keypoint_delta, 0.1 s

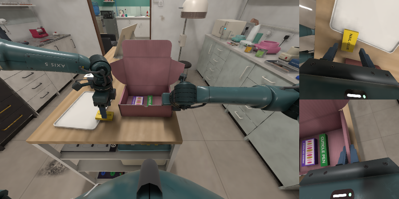R 105 355 383, 1 76 65, 100 1 -2, 9. L -198 355 337, -16 99 0, -5 -1 100, 66. Base. Head 0 41. Camera 1251, 0 66 75, 100 0 0

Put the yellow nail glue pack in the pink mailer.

R500500500509500500491500500 L496522500500500500500500500 B500500500 E499500
